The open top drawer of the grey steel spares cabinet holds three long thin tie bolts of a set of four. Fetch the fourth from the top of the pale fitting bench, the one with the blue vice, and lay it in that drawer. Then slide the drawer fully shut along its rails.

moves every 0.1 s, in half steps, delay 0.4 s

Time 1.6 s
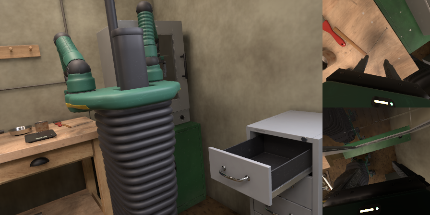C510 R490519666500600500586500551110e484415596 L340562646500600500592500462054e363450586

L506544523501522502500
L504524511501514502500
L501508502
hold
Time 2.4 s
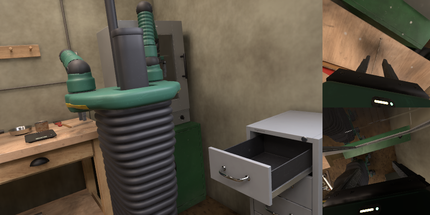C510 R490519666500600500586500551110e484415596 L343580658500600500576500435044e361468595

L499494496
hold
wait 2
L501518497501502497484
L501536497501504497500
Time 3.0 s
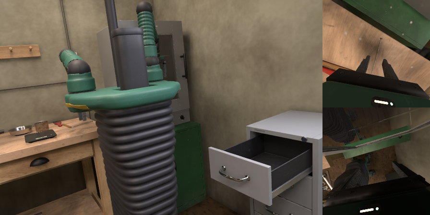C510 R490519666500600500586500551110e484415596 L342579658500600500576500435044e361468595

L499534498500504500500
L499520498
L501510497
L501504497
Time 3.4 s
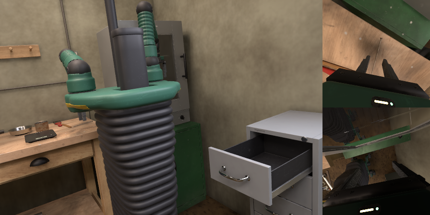C510 R490519666500600500586500551110e484415596 L343581658500600500576500435044e361469595

hold
hold
L499498498500500500472
hold
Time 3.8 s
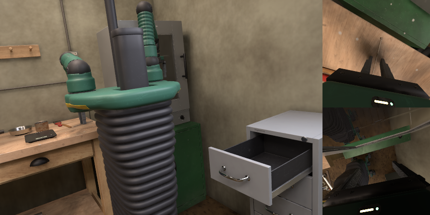C510 R490519666500600500586500551110e484415596 L343587658500600500575500433028e361473596

hold
hold
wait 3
L501498496
hold
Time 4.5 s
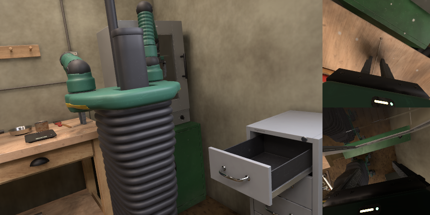C510 R490519666500600500586500551110e484415596 L343587658500600500575500433021e361473596

hold
hold
L499468496502498499500
L498438494502494499500
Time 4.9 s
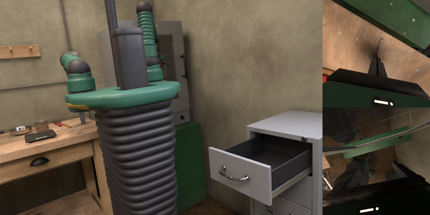C510 R490519666500600500586500551110e484415596 L343587658500600500575500433003e361473596

L496418482501482502500
L495418466499470503500
L489430442501466502500
L485450423501466502500
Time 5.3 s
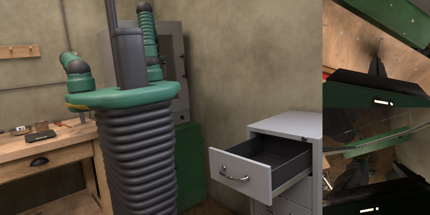C510 R490519666500600500586500551110e484416596 L342583658500600501575500434003e361471596

L480466408501466502500
L477476400498468501500
L479482399498468501500
L479482399499468503500
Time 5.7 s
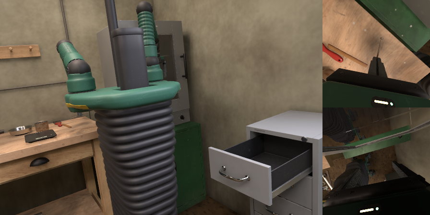C510 R490519666500600500586500551110e484415596 L341568649498600502587502451003e362455589

L479482399501470502500
L481482405501472502500
L485486423500476500500
L490490444498482501500
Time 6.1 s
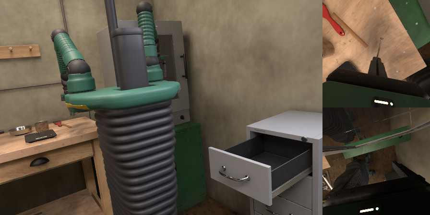C510 R490519666500600500586500551110e484416596 L336563626496600501597504476003e363439576

L494494470
hold
hold
hold
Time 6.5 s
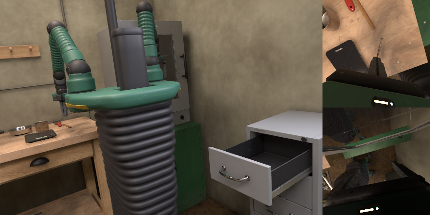C510 R490519666500600500586500551110e484416596 L332561610495600501600505494003e364433568

hold
hold
B498500497
B493501489
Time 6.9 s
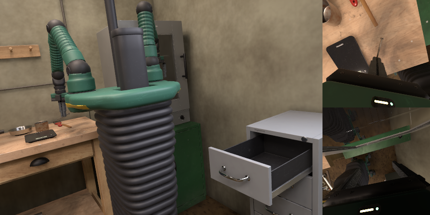C510 R490519666500600500586500551110e484416596 L332561609495600500600505495003e365432568

B485503477
B476505464
B469507453
B463508444
B458510436
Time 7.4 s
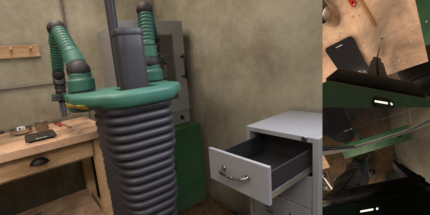C510 R493520664500600499587500549110e487416592 L334561610495600500600505492003e367432568

B454511430
B451512427
L496498495502500499500 B450512425
B451512425
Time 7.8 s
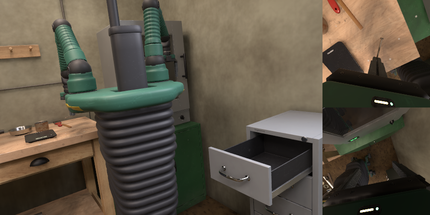C510 R516519640500600500594500535110e499415569 L350561612495600501597505477003e377432565

B453511427
B456510432
B460509438
B465508447
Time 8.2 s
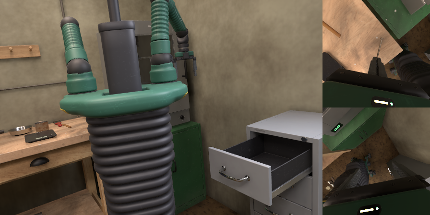C510 R542519601500600500599500513110e509415535 L374561611495600503589506456003e389432559

B471506457
B479504468
B487503479
L499500504
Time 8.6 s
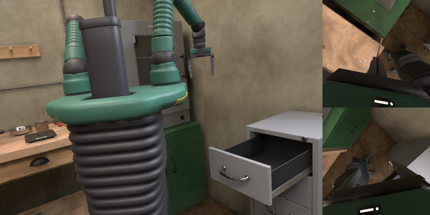C510 R556519566500600500600500495110e512416512 L392560606496600504580506440003e396432554

B499500496
B500500493
B500500488
B500501482
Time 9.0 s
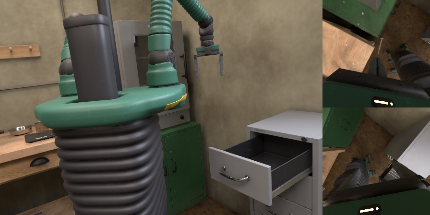C510 R560519545500600500599500484110e511416496 L403560602496600504573506432003e401432550

B500501476
B499501471
B499502466
B499502461
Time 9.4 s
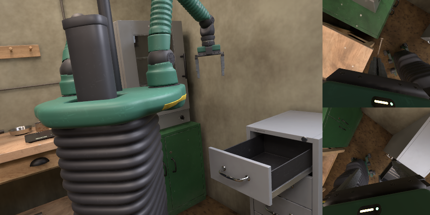C510 R562519544500600500598500482110e512416494 L405561604496600504572505430003e403432551

B499502456
B499502452
B499502447
B499502443
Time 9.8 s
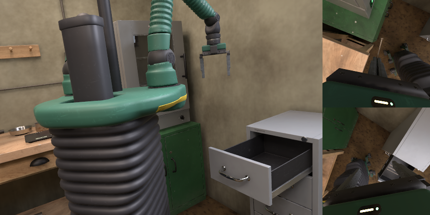C510 R566519533500600500596500474110e512416489 L416561607497600504565505425003e409432555

B499503439
B499503436
B499503432
B499503429
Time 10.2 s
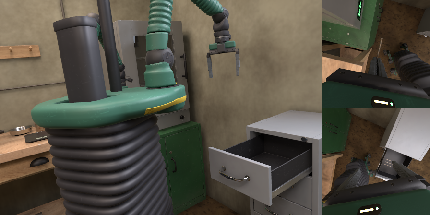C510 R573519512500600500591500458110e512416476 L437561611497600505552505415003e423432561

B498503426
B498503424
B498504421
B499504419
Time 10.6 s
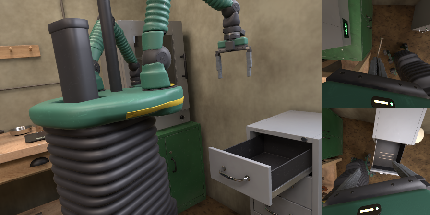C510 R576519486500600500580500440110e509416463 L463561610498600505533505406003e439432564

B499504418
B498504417
B498504416
B499503416
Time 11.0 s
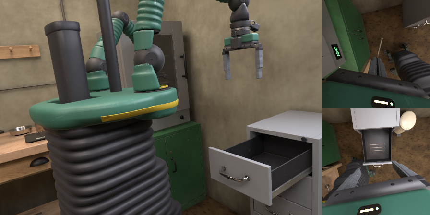C510 R573519455500600500564500423110e502416449 L492561603500600505510505401003e459432564

B499503416
B498504415
B498504416
B499504417
